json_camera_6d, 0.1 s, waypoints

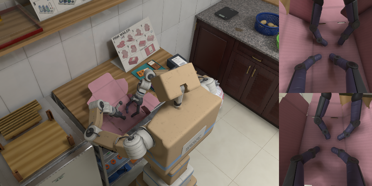R -66 143 1838, -43 85 31, -70 -53 47, 30, tips 0 -23 146, 0 23 146. L -117 154 1828, 42 26 87, 68 55 -49, 20, tips 0 18 146, 0 -18 147. Base. Camera 1484, 0 -67 -75
{"right": {"position": [-0.066, 0.143, 1.838], "rotation": [-0.563, 0.010, -0.826, -0.704, -0.530, 0.473], "gripper": 0.030, "thumb": [0.000, -0.023, 0.146], "index": [0.000, 0.023, 0.146]}, "left": {"position": [-0.117, 0.154, 1.828], "rotation": [0.600, -0.798, -0.054, 0.681, 0.545, -0.488], "gripper": 0.020, "thumb": [0.000, 0.018, 0.146], "index": [0.000, -0.018, 0.147]}, "base": [0.000, 0.000, 0.000]}

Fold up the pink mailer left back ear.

{"right": {"position": [-0.066, 0.147, 1.842], "rotation": [-0.560, 0.006, -0.829, -0.704, -0.531, 0.472], "gripper": 0.031, "thumb": [0.000, -0.024, 0.147], "index": [0.000, 0.024, 0.146]}, "left": {"position": [-0.118, 0.163, 1.833], "rotation": [0.608, -0.793, -0.039, 0.683, 0.547, -0.485], "gripper": 0.026, "thumb": [0.000, 0.020, 0.147], "index": [0.000, -0.022, 0.148]}, "base": [0.000, 0.000, 0.000]}
